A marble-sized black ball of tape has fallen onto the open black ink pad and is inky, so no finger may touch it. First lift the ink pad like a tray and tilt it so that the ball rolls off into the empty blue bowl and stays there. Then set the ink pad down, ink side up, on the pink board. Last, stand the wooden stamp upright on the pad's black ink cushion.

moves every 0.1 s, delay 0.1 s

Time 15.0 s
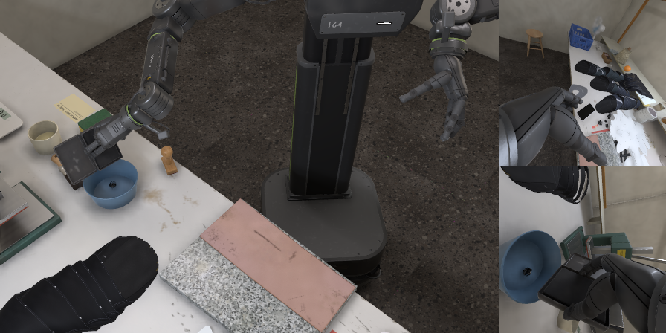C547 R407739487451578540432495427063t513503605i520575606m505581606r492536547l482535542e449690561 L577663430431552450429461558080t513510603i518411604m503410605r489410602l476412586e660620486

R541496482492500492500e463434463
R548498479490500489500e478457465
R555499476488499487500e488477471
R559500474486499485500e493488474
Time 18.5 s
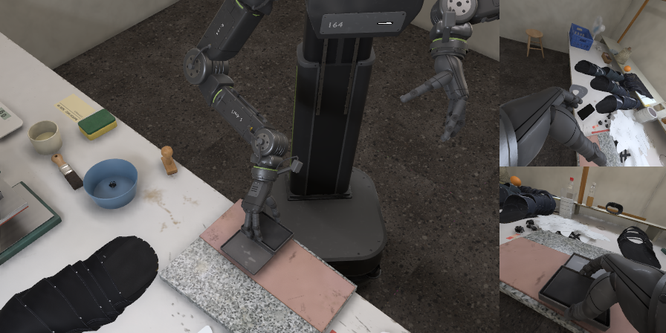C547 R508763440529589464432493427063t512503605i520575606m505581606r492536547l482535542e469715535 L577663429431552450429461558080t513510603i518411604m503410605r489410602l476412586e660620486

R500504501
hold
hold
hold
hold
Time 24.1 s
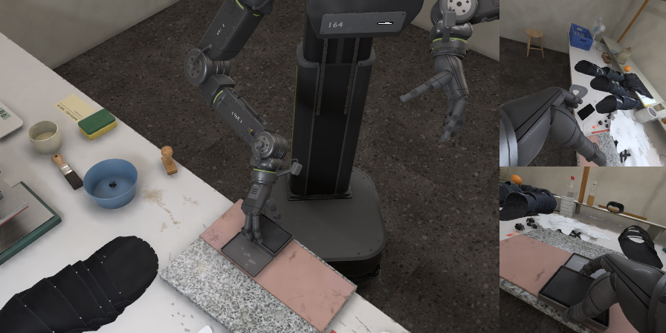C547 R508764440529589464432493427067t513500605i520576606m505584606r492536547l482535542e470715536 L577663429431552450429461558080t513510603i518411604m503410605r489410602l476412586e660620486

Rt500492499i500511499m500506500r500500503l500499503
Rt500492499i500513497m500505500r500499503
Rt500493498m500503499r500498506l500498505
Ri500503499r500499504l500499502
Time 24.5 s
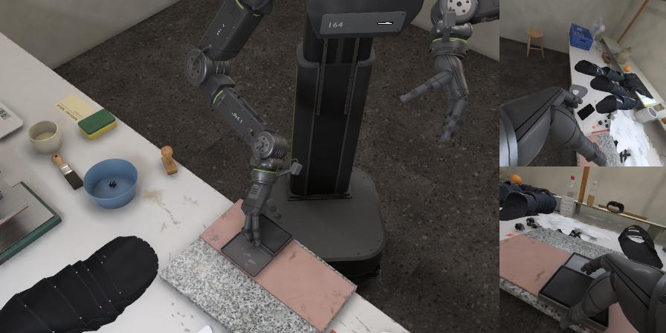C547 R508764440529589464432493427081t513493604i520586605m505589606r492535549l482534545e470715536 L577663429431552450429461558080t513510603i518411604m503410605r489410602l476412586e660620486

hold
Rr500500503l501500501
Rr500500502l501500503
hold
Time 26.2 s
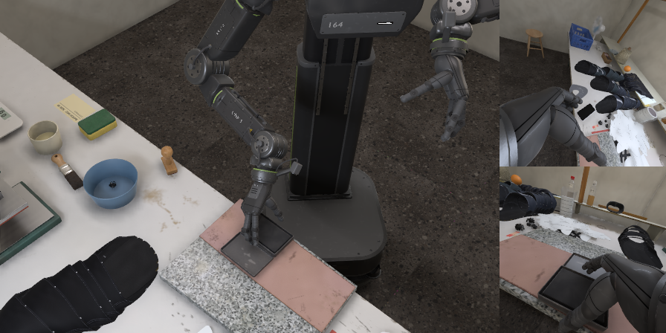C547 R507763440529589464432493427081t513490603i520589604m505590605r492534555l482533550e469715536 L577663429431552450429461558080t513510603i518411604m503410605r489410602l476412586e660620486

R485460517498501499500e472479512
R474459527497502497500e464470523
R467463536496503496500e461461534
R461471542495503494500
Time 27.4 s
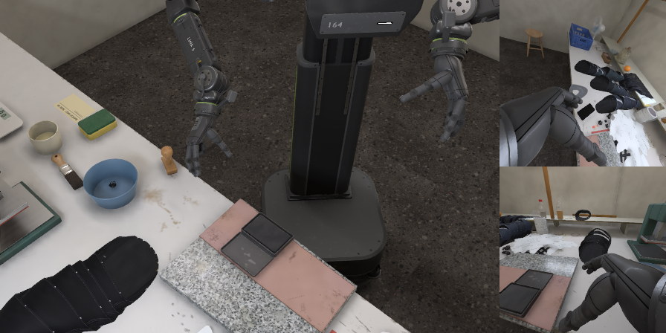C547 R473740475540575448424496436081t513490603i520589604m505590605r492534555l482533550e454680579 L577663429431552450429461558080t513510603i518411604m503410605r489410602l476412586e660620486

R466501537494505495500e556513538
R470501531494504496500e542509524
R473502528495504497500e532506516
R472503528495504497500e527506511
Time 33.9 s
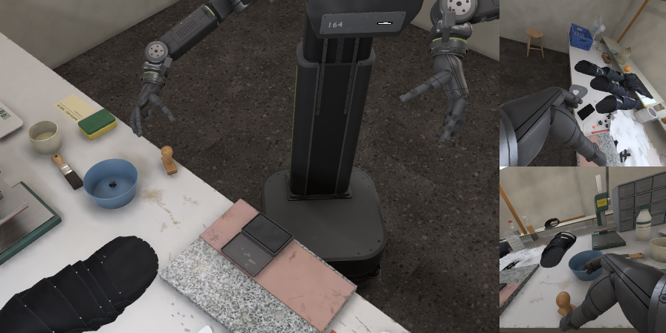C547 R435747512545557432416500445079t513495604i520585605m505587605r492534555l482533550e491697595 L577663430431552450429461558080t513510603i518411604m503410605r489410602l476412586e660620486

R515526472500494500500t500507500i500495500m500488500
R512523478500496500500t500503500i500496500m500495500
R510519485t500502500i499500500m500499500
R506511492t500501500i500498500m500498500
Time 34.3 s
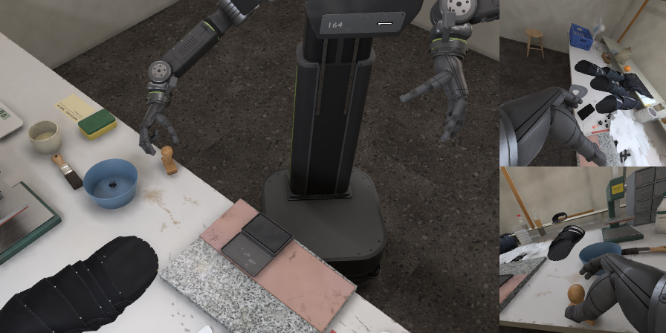C547 R440756502549557435420500440057t513505604i520574605m505575605r492534555l482533550e490703589 L577663429431552450429461558080t513510603i518411604m503410605r489410602l476412586e660620486

hold
hold
hold
Rt500504500i500498500m500497500
Rt500509500i500492500m500492500
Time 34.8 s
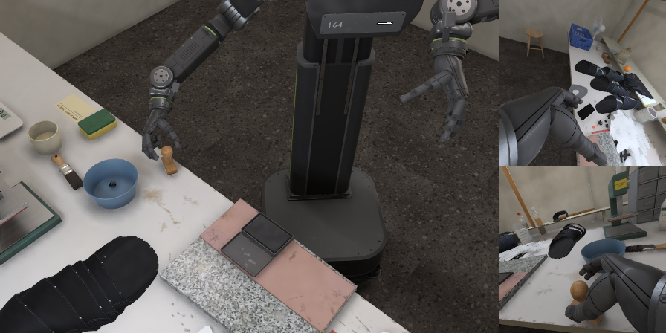C547 R441758501549557435420500439054t513506604i520573605m505573605r492534555l482533550e490705587 L577663430431552450429461558080t513510603i518411604m503410605r489410602l476412586e660620486

Rt500513500i500488500m500488500
Rt500512500i500488500m500488500
Rt500510500i500488500m500489500
Rt500504499i500497499m500498499
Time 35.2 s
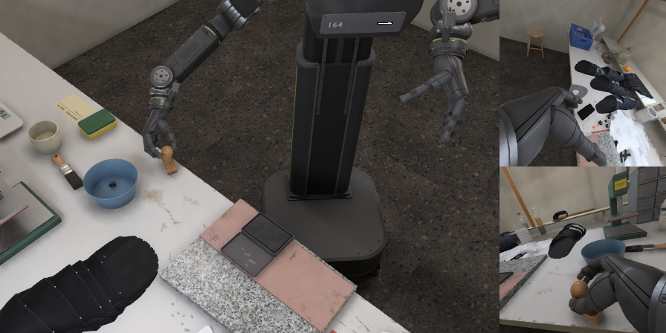C547 R441758501549557435420500439029t513519604i520561605m505560605r492534555l482533550e490705587 L577663430431552450429461558080t513510603i518411604m503410605r489410602l476412586e660620486

Rt502518495i499491498m500492497r500500498l500500499
Rt504534485i498485494m499484492l500500498
Rt505540478i497479492m499479490r500500497
Rt504536482i497482493m499480491l501500498
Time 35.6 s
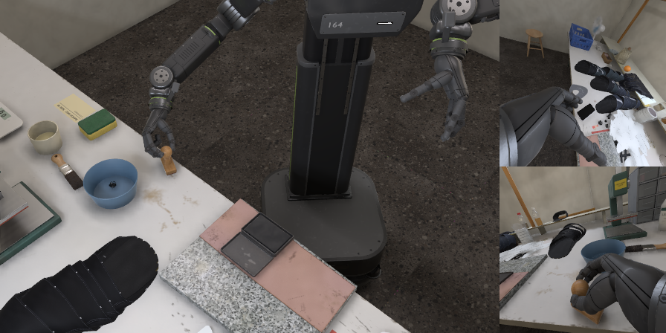C547 R441758501549557435420500439022t513523603i520557605m505559604r492534554l482533548e490705587 L577663430431552450429461558080t513510603i518411604m503410605r489410602l476412586e660620486

Rt503530487i498484495m500481493r500500498l501500498
Rt502527489m500482494r500500498
Rt502526490i499486496m500484495r500500498l500500498
Rt501524491i498488497m499486495r499500498l500500498
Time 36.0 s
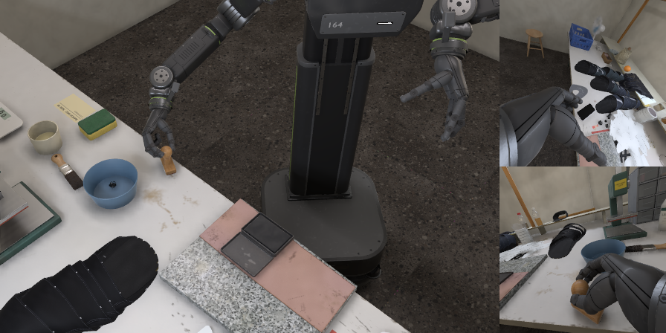C547 R441758501549557435420500439022t513523604i521556605m505559605r492534551l483533546e490705587 L577663430431552450429461558080t513510603i518411604m503410605r489410602l476412586e660620486

R501498501t501519494i498491498m500488496r499500498
R501492500t501517495i498492498m500490497r500500498l500500498e496493505
R502483500t500516495i498493498r500501498
R503473499t500515496i499494498m500491497l500501499
R505465497
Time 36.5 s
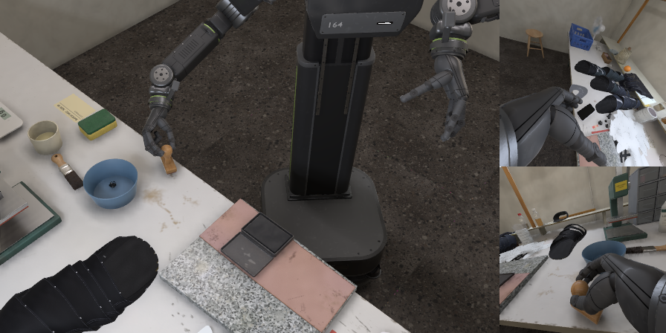C547 R441756501549558435420500439023t513522604i520556605m505558605r492534548l482533544e489703588 L577663429431552450429461558080t513510603i518411604m503410605r489410602l476412586e660620486

R506462496t501518494i499493498m500490496r500501499
R506464495t502523492i498491497m499488495l500501499
R504476497t503528489i498488496m499485494r500501499
Rt504531487i498487495m500484493
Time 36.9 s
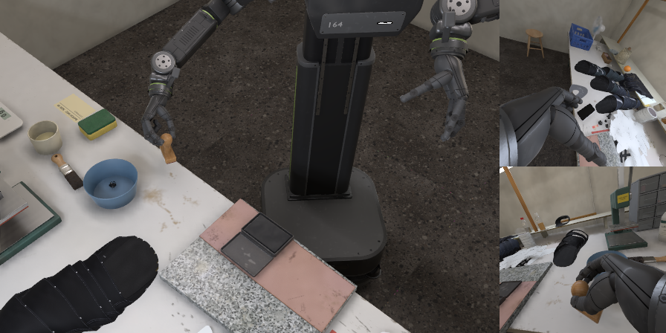C547 R443744500549558435420500440023t512522604i520556605m505558605r492535547l482534543e487695594 L577663430431552450429461558080t513510603i518411604m503410605r489410602l476412586e660620486

R501496500t504532486i498486495m500483493
Rt503524491i499490497m500487495
Rt502520493i499492498m499488496
R503499499t502519494i499493498m500489496
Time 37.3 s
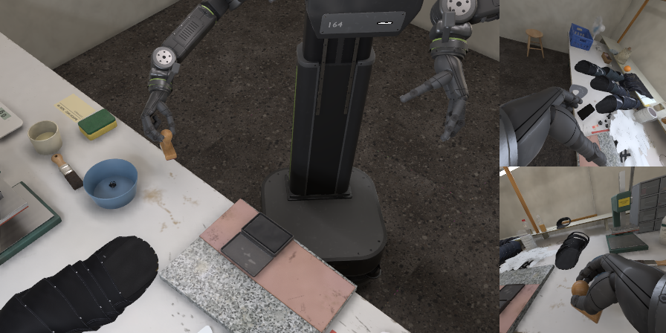C547 R443741499549558435420500440022t512522604i520555605m505558605r492536547l482535542e486693595 L577663430431552450429461558080t513510603i518411604m503410605r489410602l476412586e660620486

R514498488500497500500t502518494m500490496e501504497
R527496475501495500500i499493498e501509494
R538494463501493500500t501517495m500490497e499513490
R544493457502492501500t501518494m500489496e500518485
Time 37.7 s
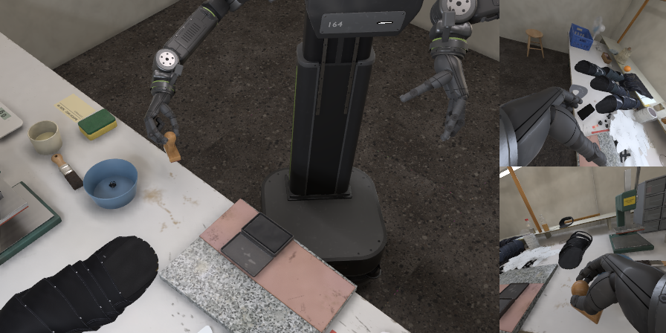C547 R447740495551558436422500437023t513522604i520556605m505558605r492536547l482535542e486695594 L577663430431552450429461558080t513510603i518411604m503410605r489410602l476412586e660620486

R547493454502490501500t502523492i498490497m500487495e496519481
R548494453502489501500t502526490i498489496m500485494e492521477
R548495453502489500500t503529488i498487496m500484493
R548495453502489500500
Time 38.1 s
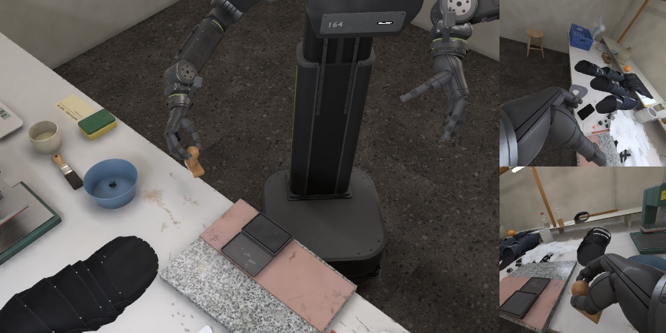C547 R464739480558560444430501429022t512522604i520556605m505558605r492536547l482535542e485701588 L577663429431552450429461558080t513510603i518411604m503410605r489410602l476412586e660620486

R549496453502489501500t503530487m500483493e491525463
R549497453502489501500t503529488m499484494e493526458
R549499453502489501500t503528489i498488496
R548501453502489500500t503526490i498489497m499485494
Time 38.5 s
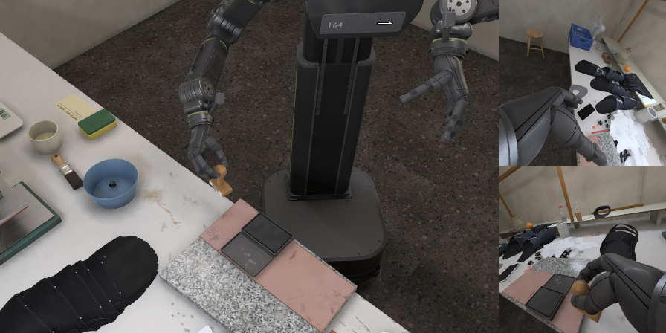C547 R482738463564561454440503420022t512522604i520556605m506558605r492536547l482535542e482710576 L577663429431552450429461558080t513510603i518411604m503410605r489410602l476412586e660620486

R548504454502490500500
R546507455502491501500t503525491
R541508462502493501500i499489497m500486495
R533509470t502524491i499490497
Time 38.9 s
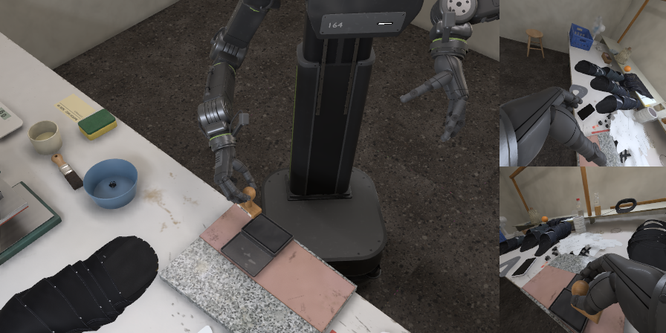C547 R499739447569563463450505414022t512522604i519556605m505558605r492536547l482535542e484719558 L577663429431552450428461558080t513510603i518411604m503410605r489410602l476412586e660620486

R521506482t502523492m500487495
Ri499491497
Rt502522492
Rt501515496i499495499m500491497
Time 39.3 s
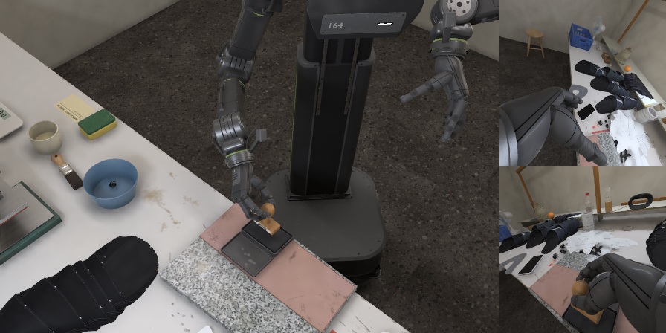C547 R508742438570564467453505412022t512522604i520556605m505558605r492536547l482535542e488723549 L577663429431552450429461558080t513510603i518411604m503410605r489410602l476412586e660620486

hold
R500500501
R500500501
hold
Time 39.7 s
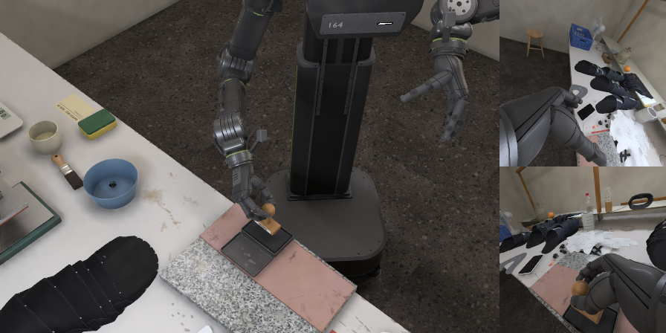C547 R508742438570564467453506412023t512522604i520556605m505558605r492536547l482535542e488723549 L577663429431552450429461558080t513510603i518411604m503410605r489410602l476412586e660620486

R500501502t501518494i499493498m500490496
Rt501519494m500489496
R500500501t501520494i499492498
Rt502521493m500488496
hold
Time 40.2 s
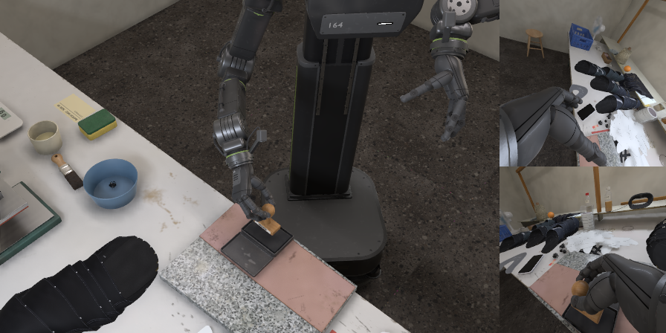C547 R508742439570564467453506412023t512522604i520556605m505558605r492536547l482535542e488723549 L577663430431552450429461558080t513510603i518411604m503410605r489410602l476412586e660620486

hold
R500506501499500499500
R500513501t502519494
R500517501499500499500
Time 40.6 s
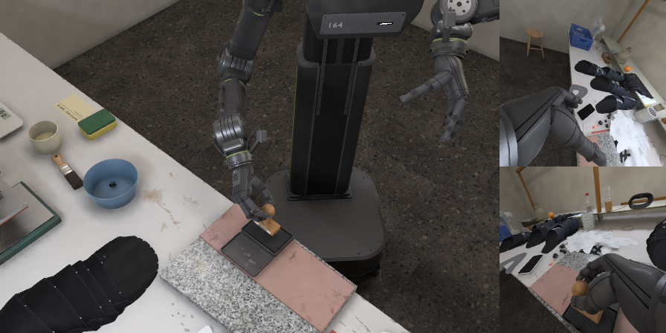C547 R508743439570563467453505412022t512522604i520556605m505559605r492536547l482535542e488723549 L577663429431552450429461558080t513510603i518411604m503410605r489410602l476412586e660620486

R500516501
R500512501t501518495i499493498m500489496
R501509501t501517495
hold
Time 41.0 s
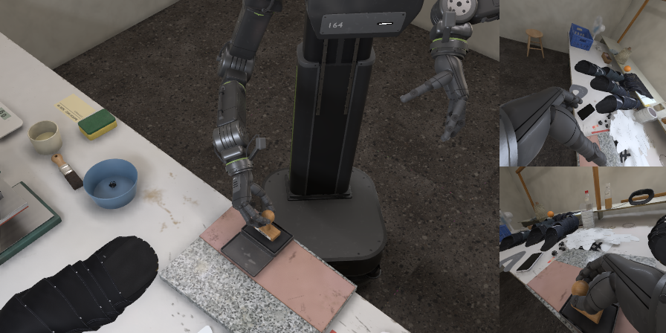C547 R508748438570562466453505412023t512522604i520556605m505559605r492536547l482535542e488723549 L577663429431552450429461558080t513510603i518411604m503410605r489410602l476412586e660620486

Ri499494498m500490496
Rt502519494i499493498m500489496
Rt502522492i498492497m500488495
Rt503527490i498489497m500485495
Rt503529488i498488496m500484494
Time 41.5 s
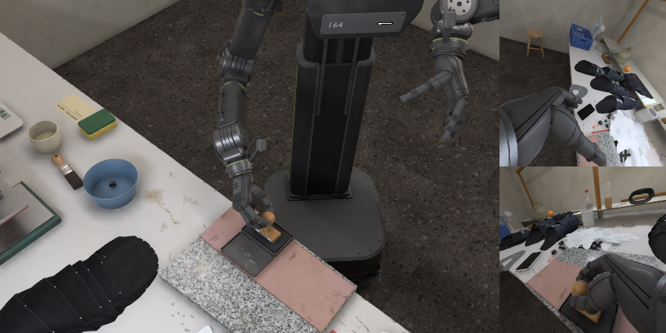C547 R508750439570562466453505412022t512522604i520556605m505558605r492536547l482535542e488723549 L577663430431552450429461558080t513510603i518411604m503410605r489410602l476412586e660620486

Rt503530487i498487496m500484493
Rt503529488i498488496
Rt503527489m499485493
Rt502525490i498489497m499485494
Rt502524491i498490497m499486495
hold
Ri499490497
Rt502523491
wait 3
Rt502522492i498491497m500487495
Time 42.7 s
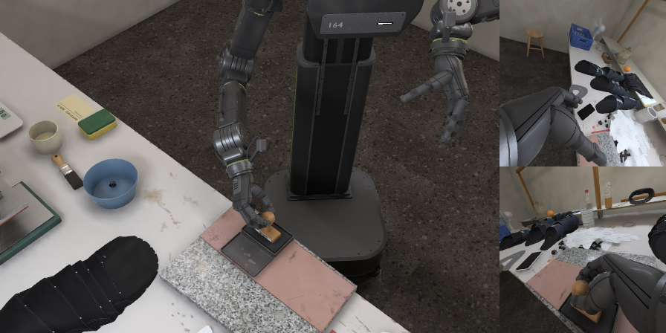C547 R508750439570562466453505412022t512522604i520556605m505558605r492536547l482535542e488723549 L577663430431552450429461558080t513510603i518411604m503410605r489410602l476412586e660620486

hold
hold
Rt502523492
hold
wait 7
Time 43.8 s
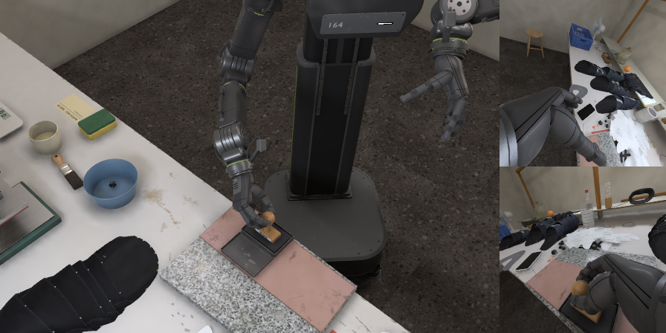C547 R508750439570562466453505412022t512522604i520556605m505558605r492536547l482535542e489723549 L577663430431552450429461558080t513510603i518411604m503410605r489410602l476412586e660620486

hold
hold
hold
hold
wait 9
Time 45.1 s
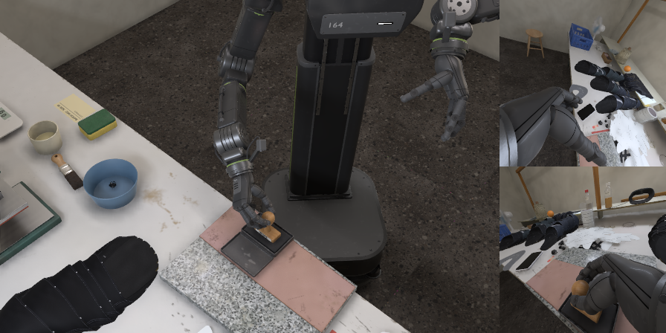C547 R508750439570562466453505412022t512522604i520556605m505558605r492536547l482535542e489723549 L577663430431552450429461558080t513510603i518411604m503410605r489410602l476412586e660620486

hold
hold
hold
hold
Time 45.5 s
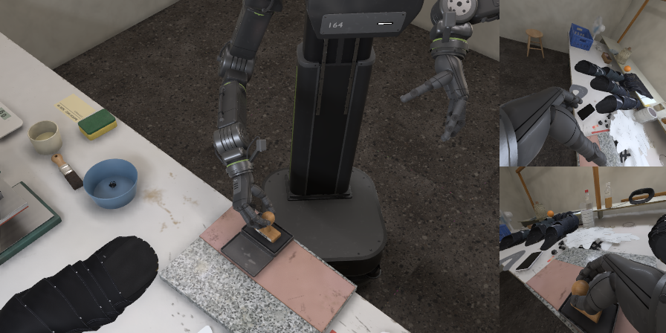C547 R508750439570562466453505412022t512522604i520556605m505558605r492536547l482535542e489723549 L577663430431552450429461558080t513510603i518411604m503410605r489410602l476412586e660620486

Rt501523492i499491498
Rt500511497i499496499m500493498
Rt500499500i499500500m500500501
Ri500501500m500501500
Rt500499500i500502500m500502500
Rt500499500i500502500m500502500
Rt500497500i500503500m500503500
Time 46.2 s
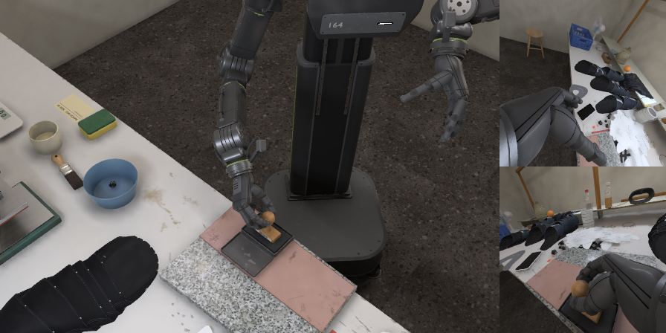C547 R508750439570562466453505412027t513520604i520558605m505560605r492536547l482535542e489723549 L577663429431552450429461558080t513510603i518411604m503410605r489410602l476412586e660620486

Rt500490500i500509500m500509500r500498502l500499501
Rt500486500i500514500m500514500r500498505l500498504
Rt500483500i500518500m500517500r500499504l500499503
Rt500482500i500519500m500518500r500500503l501499505
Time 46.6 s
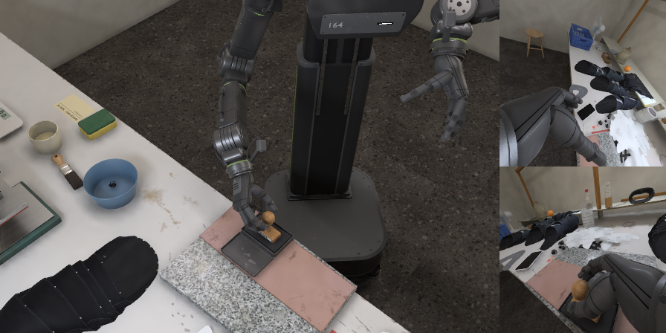C547 R508750439570562466453505412054t512507604i520572605m505574606r492534551l482533545e489723549 L577663429431552450429461558080t513510603i518411604m503410605r489410602l476412586e660620486

Rt500483499i500516500m500515500r500500502
Ri500510499l501500503
Ri500505499r500500502
Rl500500502
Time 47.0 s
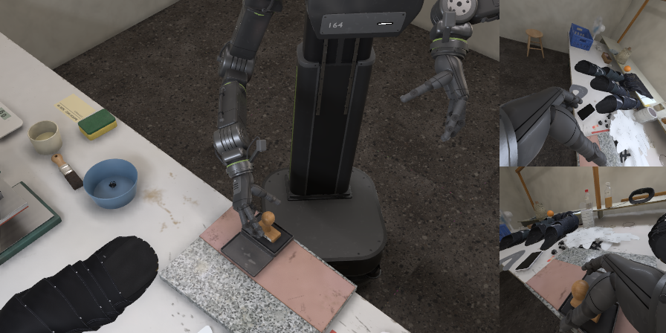C547 R508750439570562466453505412081t512490603i520588604m505589606r492534553l482533549e489723549 L577663429431552450429461558080t513510603i518411604m503410605r489410602l476412586e660620486

Rr500500502
hold
Rr500500502
Rr500500501
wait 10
R500499501
hold
R497495502
R493490504
R486481508
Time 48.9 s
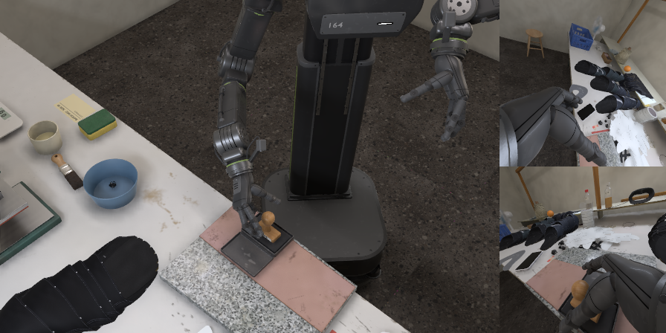C547 R508749439570562466453505412081t512490603i520589604m505589606r492534555l482533550e488723550 L577663429431552450429461558080t513510603i518411604m503410605r489410602l476412586e660620486

R481472511
R476461513499505500500
R474452515499511500500
R474450516500515500500
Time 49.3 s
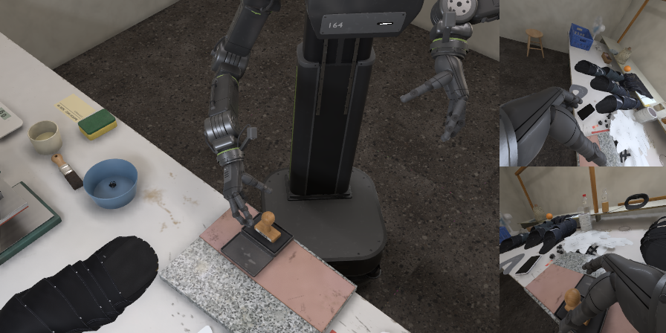C547 R501740442570562465452505413081t512490603i520589604m505589606r492534555l482533550e484721553 L577663429431552450429461558080t513510603i518411604m503410605r489410602l476412586e660620486

R477454515500515500500
R483468510500511500500
R491483506
hold
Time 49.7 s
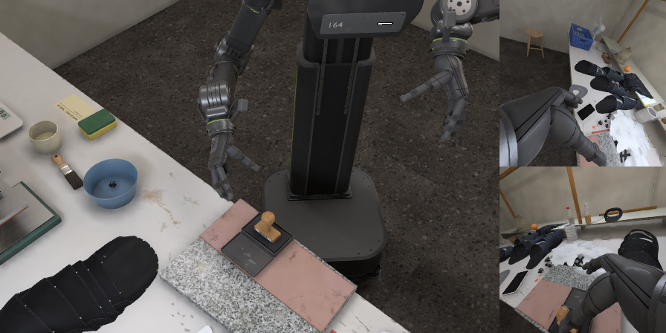C547 R493725446563563454438505422081t512490603i520589604m505589606r492534555l482533550e486721556 L577663430431552450429461558080t513510603i518411604m503410605r489410602l476412586e660620486

R500498501500501499500
hold
hold
hold
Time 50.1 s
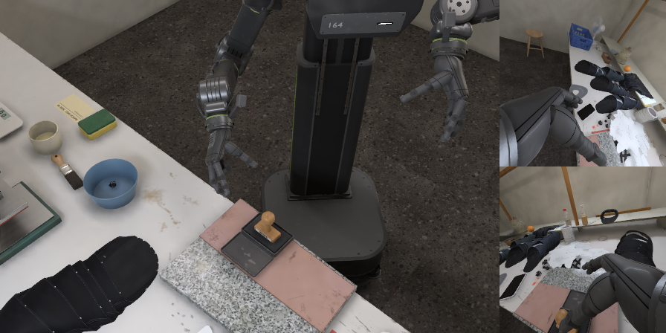C547 R492723446562562452436505423081t512490603i520589604m505589606r492534555l482533550e487721556 L577663429431552450429461558080t513510603i518411604m503410605r489410602l476412586e660620486

hold
hold
hold
hold
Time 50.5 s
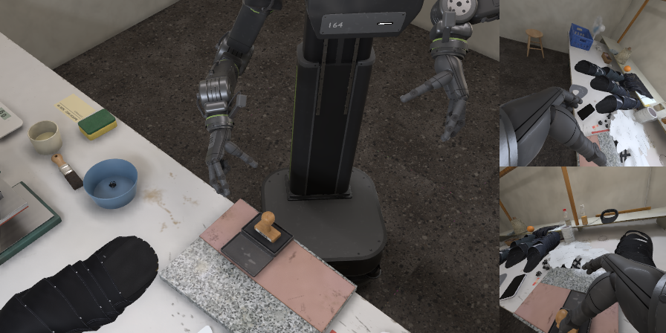C547 R492723446562562452436505423081t512490603i520589604m505589606r492534555l482533550e487721556 L577663429431552450429461558080t513510603i518411604m503410605r489410602l476412586e660620486

hold
hold
hold
hold
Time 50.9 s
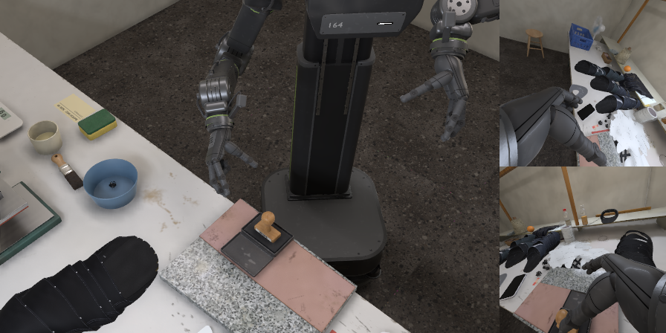C547 R492723446562562452436505423081t512490603i520589604m505589606r492534555l482533550e487721556 L577663429431552450429461558080t513510603i518411604m503410605r489410602l476412586e660620486

done
